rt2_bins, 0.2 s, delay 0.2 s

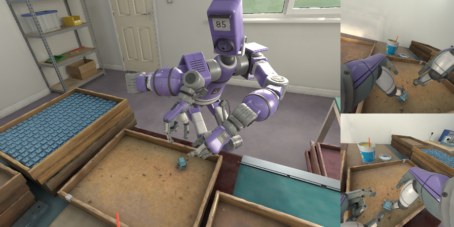R 470 -411 917, 38 -1 -92, -2 -100 0, 25, tips 15 19 124, 15 75 125, 6 44 74, -10 40 66. L 521 -374 889, -43 -65 -63, -78 62 -11, 29, tips 15 -16 125, 16 -77 126, 6 -44 74, -10 -40 66. Camera 996 -581 1407, -80 22 -56, 32 94 -8

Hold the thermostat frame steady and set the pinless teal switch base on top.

0 128 128 128 128 128 128 188 128 128 128 128 128 128 128 128 128 128 128 128 128 128 128 128 128 128 176 128 128 128 128 128 128 128 128 128 128 128 128
